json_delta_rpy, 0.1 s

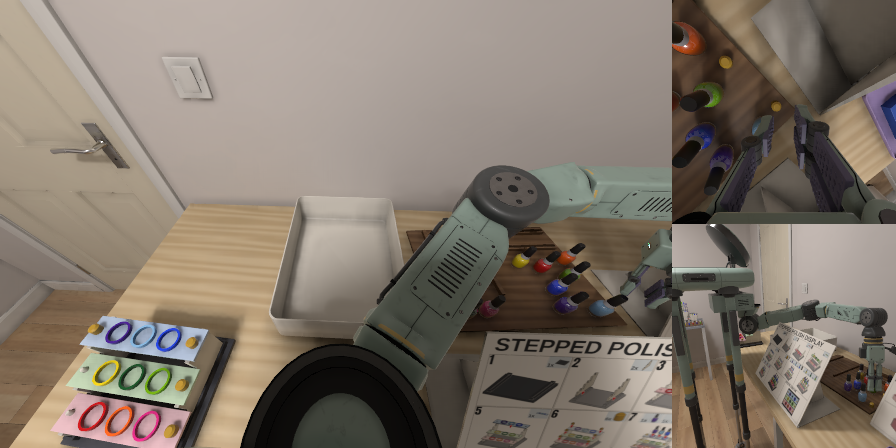R 489 -635 901, -9 -21 -97, -60 -77 22, 23. Base. Camera 236 4 1347, 69 3 -73, 5 -100 0

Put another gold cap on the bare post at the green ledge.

{"arm": {"position": {"x": -0.1, "y": -0.9, "z": -8.4}}}
